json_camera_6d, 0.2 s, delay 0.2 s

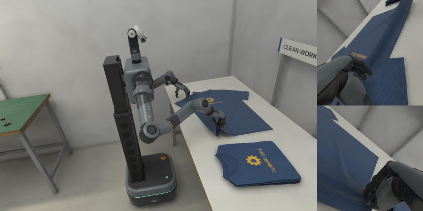R 380 123 1213, 19 84 52, 97 -23 2, 0, tips 15 38 123, 24 50 125, 6 51 124, -13 48 121. L 204 -76 1649, 12 86 50, -93 -8 36, 72, tips 16 -3 123, 28 -91 124, 6 -91 125, -17 -92 121. Base. Camera 1655, -11 -86 -51
{"right": {"position": [0.380, 0.123, 1.213], "rotation": [-0.134, -0.498, 0.857, 0.973, -0.230, 0.019], "gripper": 0.000, "thumb": [0.015, 0.038, 0.123], "index": [0.024, 0.050, 0.125], "middle": [0.006, 0.051, 0.124], "ring": [-0.013, 0.048, 0.121]}, "left": {"position": [0.204, -0.076, 1.649], "rotation": [-0.350, 0.507, -0.787, -0.928, -0.077, 0.363], "gripper": 0.072, "thumb": [0.016, -0.003, 0.123], "index": [0.028, -0.091, 0.124], "middle": [0.006, -0.091, 0.125], "ring": [-0.017, -0.092, 0.121]}, "base": [0.000, 0.000, 0.000]}

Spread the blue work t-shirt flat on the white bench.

{"right": {"position": [0.380, 0.122, 1.213], "rotation": [-0.135, -0.497, 0.857, 0.973, -0.231, 0.019], "gripper": 0.000, "thumb": [0.021, 0.072, 0.105], "index": [0.022, 0.029, 0.114], "middle": [0.006, 0.042, 0.119], "ring": [-0.013, 0.048, 0.121]}, "left": {"position": [0.226, -0.105, 1.658], "rotation": [-0.242, 0.519, -0.820, -0.962, -0.022, 0.271], "gripper": 0.072, "thumb": [0.016, -0.003, 0.124], "index": [0.028, -0.091, 0.124], "middle": [0.006, -0.091, 0.125], "ring": [-0.017, -0.092, 0.121]}, "base": [0.000, 0.000, 0.000]}
